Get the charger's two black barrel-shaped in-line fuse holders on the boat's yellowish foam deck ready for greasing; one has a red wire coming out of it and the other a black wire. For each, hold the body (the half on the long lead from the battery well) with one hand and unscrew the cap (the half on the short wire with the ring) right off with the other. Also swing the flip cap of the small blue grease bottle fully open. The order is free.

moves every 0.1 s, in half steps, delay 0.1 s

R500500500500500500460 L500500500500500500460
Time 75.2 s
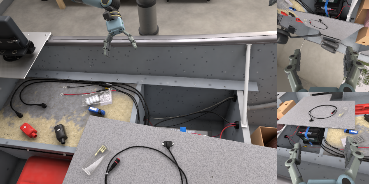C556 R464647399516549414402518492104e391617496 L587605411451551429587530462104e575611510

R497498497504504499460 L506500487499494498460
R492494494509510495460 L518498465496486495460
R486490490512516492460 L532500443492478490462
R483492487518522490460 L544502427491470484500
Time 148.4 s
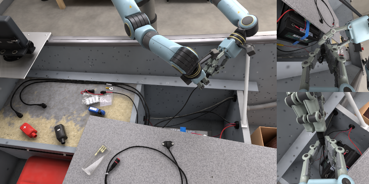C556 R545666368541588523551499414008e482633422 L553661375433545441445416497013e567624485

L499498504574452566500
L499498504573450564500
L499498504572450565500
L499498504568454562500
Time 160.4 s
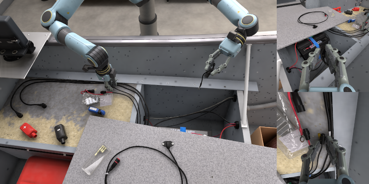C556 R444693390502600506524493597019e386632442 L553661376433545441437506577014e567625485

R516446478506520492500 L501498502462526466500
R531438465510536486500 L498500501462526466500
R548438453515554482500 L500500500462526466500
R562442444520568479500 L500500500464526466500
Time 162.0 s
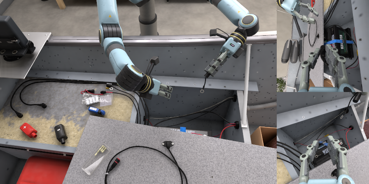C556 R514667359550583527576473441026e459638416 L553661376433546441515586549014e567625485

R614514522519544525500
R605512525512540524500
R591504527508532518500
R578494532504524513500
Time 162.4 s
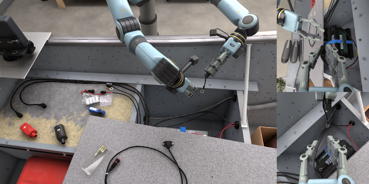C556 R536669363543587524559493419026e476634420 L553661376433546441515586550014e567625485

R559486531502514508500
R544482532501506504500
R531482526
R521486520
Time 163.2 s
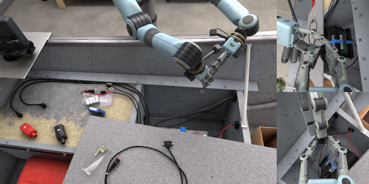C556 R548665370541589522553497415026e484635424 L553661376433546441515586550014e567625485

R500496506
hold
hold
hold
R501498502500500500474
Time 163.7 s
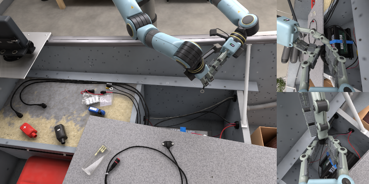C556 R548665371541589522553497415026e484635424 L553661376433546441515586550014e567625485

hold
hold
R498500501
hold
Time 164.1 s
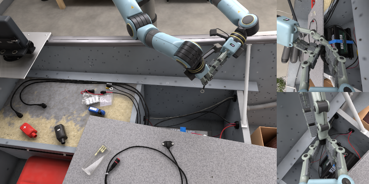C556 R548665371541589522553497415011e484635424 L553661376433546441515586550014e567625485

hold
hold
hold
L499498503500500500534
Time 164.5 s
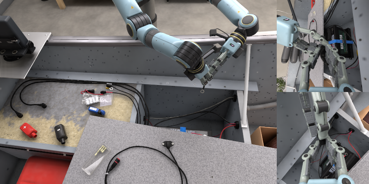C556 R548665371541589522553497415010e484635424 L553661376433546441515586550014e567625485

hold
hold
hold
hold
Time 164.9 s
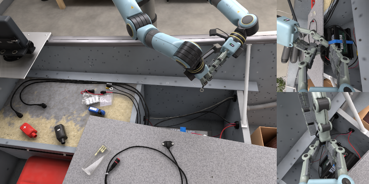C556 R548665371541589522553497415010e484635424 L553661376433546441515586550048e567626485

hold
R494502496
R482510485
R465518471499500498500
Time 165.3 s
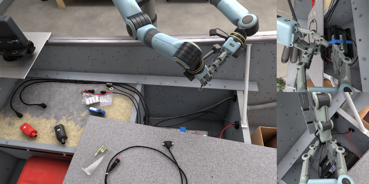C556 R547666370541589522553497415010e483635423 L553661376433546441515586550048e567626485

R447524460499496496500
R428516458494486487500
R405494461489472474500
R387480469483460468500
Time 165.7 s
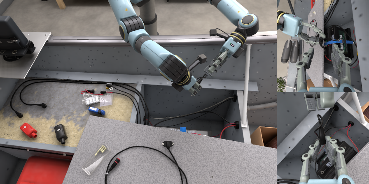C556 R532669361547585523562487422010e471636419 L553661376433546441515586550048e567626485

R379474476477454468500 L498498501
R376476486470450472500
R374480495465446478500
R372486508461444483500
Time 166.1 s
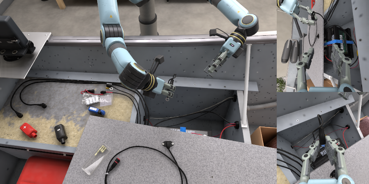C556 R505664358555580524579459455010e449640417 L553661376433546441515586550048e567625485

R371492519458440488500
R373498529456434493500
R378504538456430502500
R385510546459426509500
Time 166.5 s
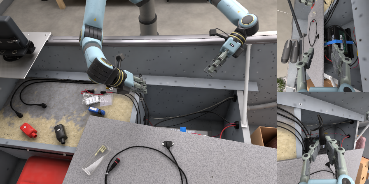C556 R478664364548585520586450510010e424642422 L553661376433546441515586550048e567625485

R393516552464424514500
R400524554470422516500
R406528554473422519500
R410532552478422524500
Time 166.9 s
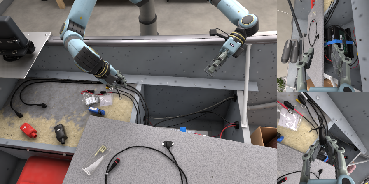C556 R457669375525595518568469566010e403638430 L553661376433546441515586550048e567625485

R411536550483420526500
R414540545490424526500
R417542542495432525500
R429548540501450523500
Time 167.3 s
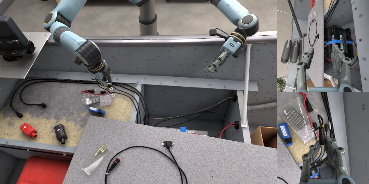C556 R438678385496599516526486596010e389629436 L553661376433546441515586550048e567625485

R445554539506472517500
R464556531508488510500
R481552521506496504500
R491544511
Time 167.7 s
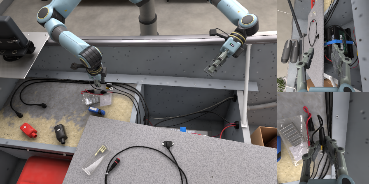C556 R430690391486597519514483598010e386629440 L553661376433546441515586550048e567625485

R497532505
R499520503
hold
hold
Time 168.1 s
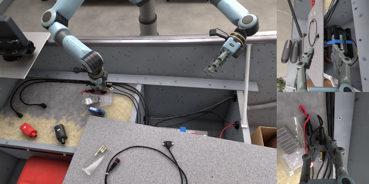C556 R430695392486597519514483598010e386633442 L553661376433546441515586550048e567625485

hold
hold
R500500500
R501500497
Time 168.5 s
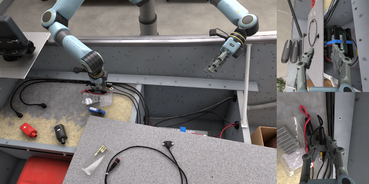C556 R430695392486597519514483598010e387633442 L553661376433546441515586550048e567625485

hold
hold
hold
R501498502500500500520
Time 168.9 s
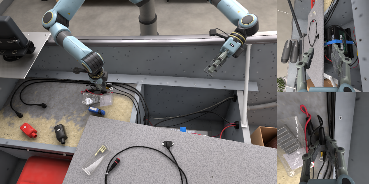C556 R430695392486597519514483598010e387634442 L553661376433546441515586550048e567625485

hold
hold
hold
hold
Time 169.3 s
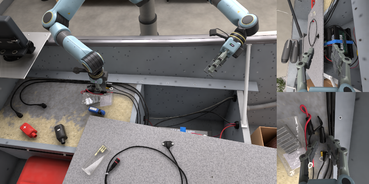C556 R430695391486597519514483598028e387634442 L553661376433546441515586550048e567625485

hold
hold
hold
hold
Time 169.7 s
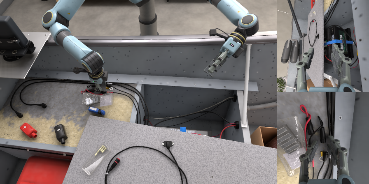C556 R430694392486597519514483598028e387634442 L553661376433546441515586550048e567625485

hold
hold
hold
hold
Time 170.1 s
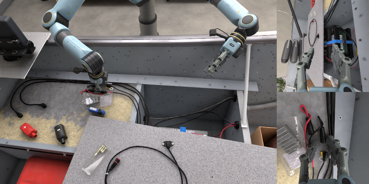C556 R430694392486597519514483598028e387634442 L553661376433546441515586550048e567625485

R498480501
R498460501502504499500
R498454494502520499500
R498464486500538500500
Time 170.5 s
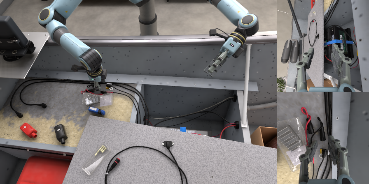C556 R430688391487597520520483596030e385627440 L553661376433546441515586550048e567625485

R496478480503560501500
R497488478504574501500
R500494479506580498500
R501496479506582498500
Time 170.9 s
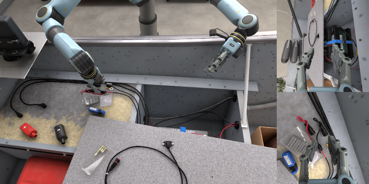C556 R429685387500596527565480574030e386625438 L553661376433546441515586550048e567625485

R501496479508582499500
R503496478509580501500
R503496478511580501500
R503496476511580501500
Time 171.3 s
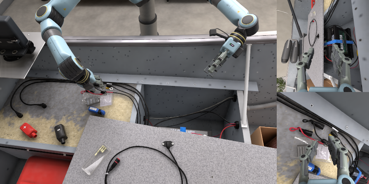C556 R430684382517594529595476521030e386624437 L553661376433546441515586550048e567625485

R502496474511580501500
R503496472513582502500
R503496470513582502500
R502496468513580502500
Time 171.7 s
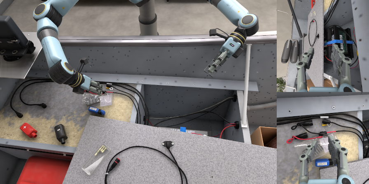C556 R430684375532592522589478461030e385621437 L553661376433546441515586550048e567625485

R498496467515580501500
R498498467515580501500
R499498465516580503500
R498498463516580503500
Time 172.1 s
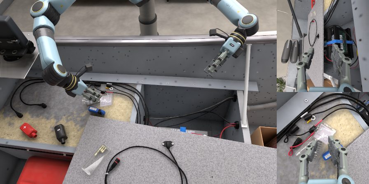C556 R430683368541590511551487415030e384619437 L553661376433546441515586550048e567625485

R498498463515578501500
R497498463515576501500
R495498466513572502500
R498496469511564501500
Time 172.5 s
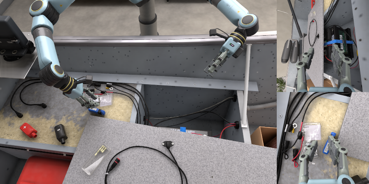C556 R429683360543590498497499400030e383617437 L553661376433546441515586550048e567625485

R500496473508554499500
R500498479506544500500
R498498488504526499500
R499498496
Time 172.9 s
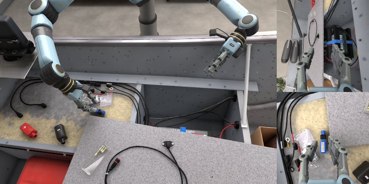C556 R429682356541591489466504406030e383616437 L553661376433546441515586550048e567625485

hold
hold
R501516502499500503500
R499534504
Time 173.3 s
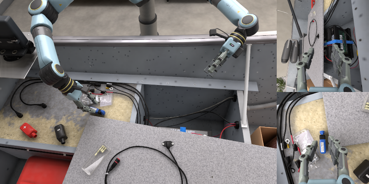C556 R429684356541591489465504406030e383618437 L553661376433546441515586550048e567625485

R497542505
R499540503
R501532502
R501524502498500501500
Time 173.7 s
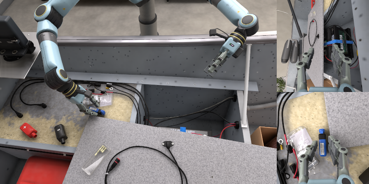C556 R428692356540591489465504406030e385626439 L553661376433546441515586550048e567625485

R500514500
hold
hold
hold
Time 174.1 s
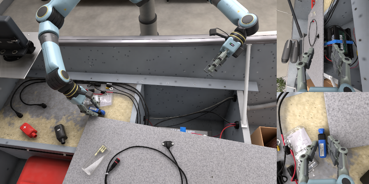C556 R428693356540591487465502406029e385626439 L553661376433546441515586550048e567625485

R501508504504498499490
hold
R500504500502500499500
hold
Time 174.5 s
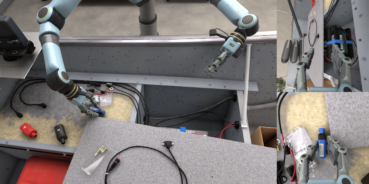C556 R428693356540591488466503406022e386627439 L553661376433546441515586550048e567625485

R500504500
hold
hold
R500490500500500500500
R500474500
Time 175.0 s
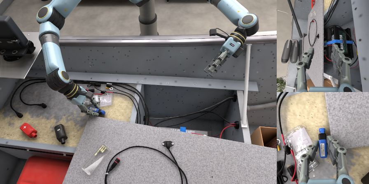C556 R428693356540591488466503406022e385626439 L553661376433546441515586550048e567625485

R502456499498500501500
R501452502
R501468502
R501488502
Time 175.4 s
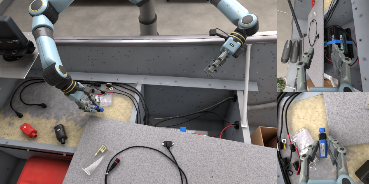C556 R429685356539591487466502406022e382616438 L553661376433546441515586550048e567625485

hold
hold
R507478502501498497500 L501498502528480527500
R518462503501494496500 L501498502556462551500
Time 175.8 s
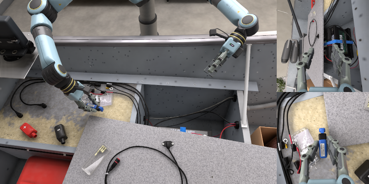C556 R429683356540591488466503406022e382615437 L553661376433545441506582557048e567625485

R544460505499484492500 L501500502566454561500
R572466508499476485500 L500500500566452561500
R598468504498470482500 L500500500568452562500
R612470502499466477500 L500498500568454562500
